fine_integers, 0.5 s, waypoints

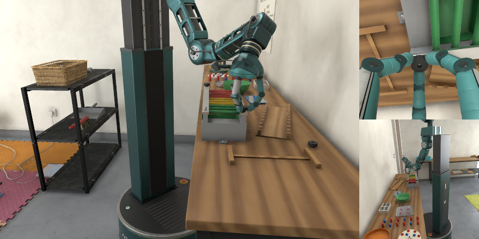R 518 -73 115, 0 0 -100, -10 99 0, 22, tips 0 -18 152, 17 10 152, -17 10 152. Base. Camera 1011 -737 355, -73 60 -33, 64 77 -1
51776,-7274,11473,1596,-31346,15,2157,0,-1847,15218,1692,977,15230,-1667,963,15244,0,0,0

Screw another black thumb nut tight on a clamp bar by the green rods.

51779,-7274,11565,1478,-31349,13,3751,0,-2715,15244,2437,1389,15228,-2324,1353,15257,-12,0,2
